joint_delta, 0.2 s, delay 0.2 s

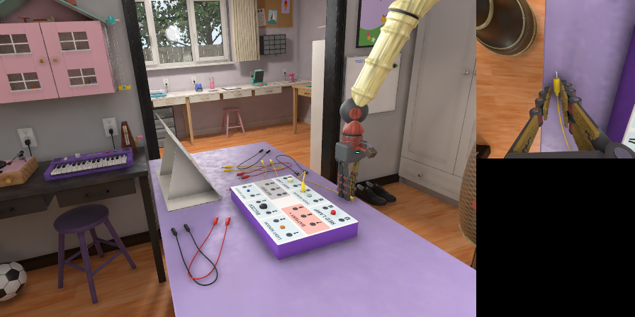R joints 20 27 35 95 0 23 50, 520 -181 20, 0 0 -100, 94 33 0, 19. Torso joints 261. Base. Camera 963 677 490, -8 -94 -34, -99 11 -6

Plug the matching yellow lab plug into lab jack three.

R498491491510497505503490 B500500500
